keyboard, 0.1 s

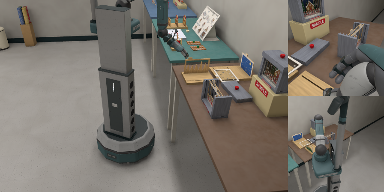R 307 763 1737, 60 76 25, 34 4 -94, 21, tips 15 29 124, 21 65 126, 4 64 125. Base. Camera 974, 0 54 84, 100 0 0

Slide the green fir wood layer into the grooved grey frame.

B 26 0 -1.7
